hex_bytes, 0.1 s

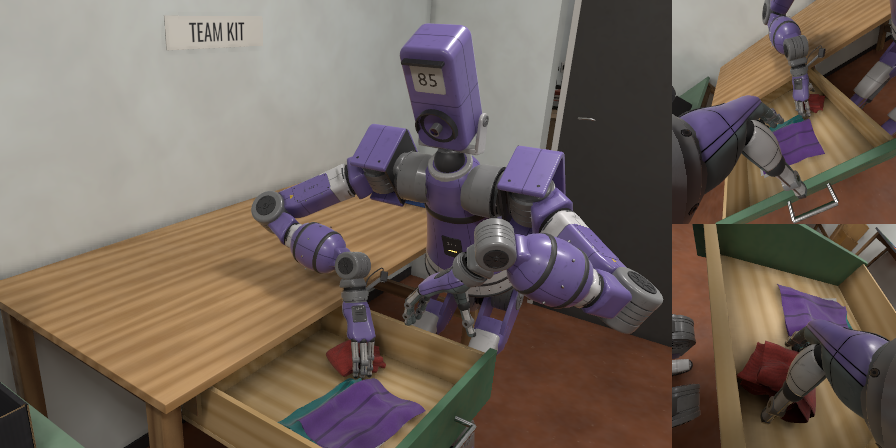R 84 798 1231, -4 98 19, 19 19 -96, 96, tips 15 -14 123, 21 107 124, 4 108 124, -13 108 121. L 222 568 996, 10 99 4, 81 -6 -59, 96, tips 15 12 123, 21 -104 125, 4 -106 126, -13 -106 121. Base. Camera 1491, 1 35 94, 100 -3 0

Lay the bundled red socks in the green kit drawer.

7FF7EE789800800800000800800800800800800800800800800800800800800800800800800000800800800800800800800800800800800800800800800
